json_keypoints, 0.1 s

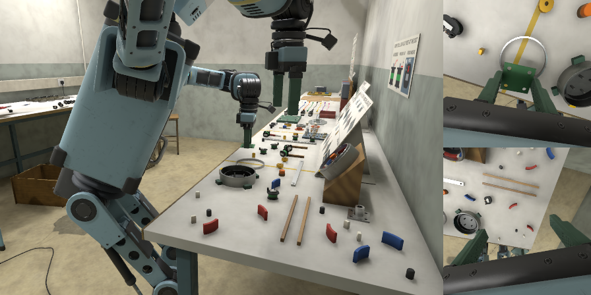R 382 -321 292, 0 0 -100, 0 -100 0, 110. L 379 117 84, -1 0 -100, -28 -96 1, 51. Base. Camera 189 -965 385, 8 96 -28, 100 -8 0
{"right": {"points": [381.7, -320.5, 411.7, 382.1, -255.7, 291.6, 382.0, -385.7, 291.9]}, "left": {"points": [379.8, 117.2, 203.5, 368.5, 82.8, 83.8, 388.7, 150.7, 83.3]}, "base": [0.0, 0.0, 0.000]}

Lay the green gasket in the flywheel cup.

{"right": {"points": [381.6, -320.7, 411.4, 381.9, -255.8, 291.4, 381.8, -385.8, 291.5]}, "left": {"points": [361.8, 66.1, 203.5, 352.0, 42.4, 83.7, 369.0, 89.0, 83.4]}, "base": [-0.1, 0.1, 0.000]}
